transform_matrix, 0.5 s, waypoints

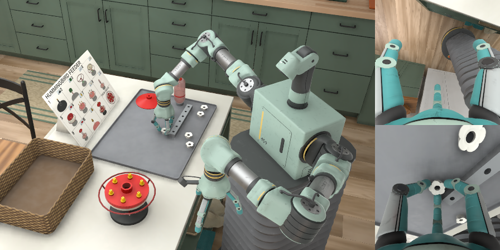R 237 -597 24, 0 0 -100, -78 63 0, 32, tips 0 -24 146, 20 12 146, -20 12 146. L 429 142 324, 0 0 -100, 0 -100 0, 142, tips 0 82 147, 71 -41 147, -71 -41 147. Base. Camera 921 884 1362, -37 -68 -63, -88 47 1
right matrix: -0.631 -0.776 -0.004 0.237 -0.776 0.631 -0.003 -0.597 0.005 0.002 -1.000 0.024; gripper: 0.032; thumb: 0.000 -0.024 0.146; index: 0.020 0.012 0.146; middle: -0.020 0.012 0.146
left matrix: 1.000 0.001 -0.002 0.429 0.001 -1.000 0.002 0.142 -0.002 -0.002 -1.000 0.324; gripper: 0.142; thumb: 0.000 0.082 0.147; index: 0.071 -0.041 0.147; middle: -0.071 -0.041 0.147
base: 0.000 0.000 0.000

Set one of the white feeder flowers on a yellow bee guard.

right matrix: -0.631 -0.776 -0.004 0.245 -0.776 0.631 -0.003 -0.588 0.005 0.002 -1.000 0.045; gripper: 0.015; thumb: 0.000 -0.020 0.145; index: 0.016 0.010 0.144; middle: -0.014 0.008 0.144
left matrix: 1.000 0.000 0.000 0.429 0.000 -1.000 0.001 0.142 0.000 -0.001 -1.000 0.324
